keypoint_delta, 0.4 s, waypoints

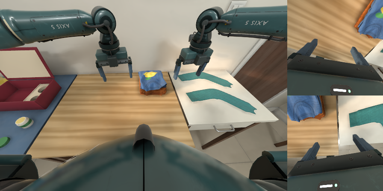R 208 279 376, 1 100 0, 98 -1 21, 108. L -119 276 359, 1 100 0, 98 -1 22, 109. Base. Head 0 49. Camera 1288, 0 75 66, 100 0 0

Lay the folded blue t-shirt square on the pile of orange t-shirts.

done
